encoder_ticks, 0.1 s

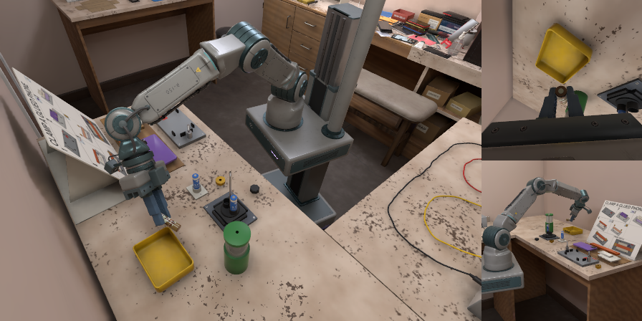R joints -32 46 -20 65 -125 -72 39, 632 372 966, -8 61 -79, -64 -64 -42, 16. Torso joints 434. Camera 645 785 1532, -32 -63 -70, -90 43 3
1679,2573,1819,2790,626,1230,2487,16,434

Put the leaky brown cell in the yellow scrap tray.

1670,2651,1784,2682,653,1196,2794,0,434
